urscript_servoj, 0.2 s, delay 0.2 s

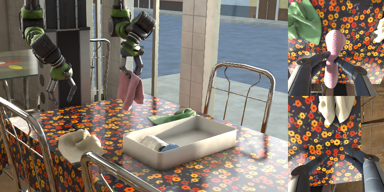R joints 14 -19 110 39 -99 80, 331 -213 922, 0 -1 -100, -1 -100 1, 42, tips 0 -30 145, 12 29 147, -12 29 146. L joints -13 -9 115 39 -94 110, 387 79 999, -1 0 -100, 0 -100 0, 5, tips 0 1 142, 12 -20 145, -12 -22 145. Torso joints 804. Base. Camera 1882 -880 1391, -79 55 -26, 57 82 2
servoj([0.2404, -0.3273, 1.9144, 0.6800, -1.7326, 1.4035]) # right
rq_move(170) # right
set_thumb([0.000, -0.030, 0.145]) # right
set_index([0.012, 0.029, 0.147]) # right
set_middle([-0.012, 0.029, 0.146]) # right
servoj([-0.2244, -0.1657, 2.0008, 0.6855, -1.6390, 1.9121]) # left
rq_move(245) # left
set_thumb([0.000, 0.001, 0.142]) # left
set_index([0.012, -0.020, 0.145]) # left
set_middle([-0.012, -0.022, 0.145]) # left
set_torso([0.804])
set_base([0.000, 0.000, 0.0000])

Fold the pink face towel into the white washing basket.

set_middle([-0.012, 0.029, 0.147]) # right
servoj([-0.1221, -0.0474, 1.9198, 0.7060, -1.7307, 1.8598]) # left
rq_move(255) # left
set_thumb([0.000, -0.018, 0.130]) # left
set_index([0.012, -0.001, 0.138]) # left
set_middle([-0.012, -0.007, 0.140]) # left
set_base([0.000, 0.000, -0.0001])
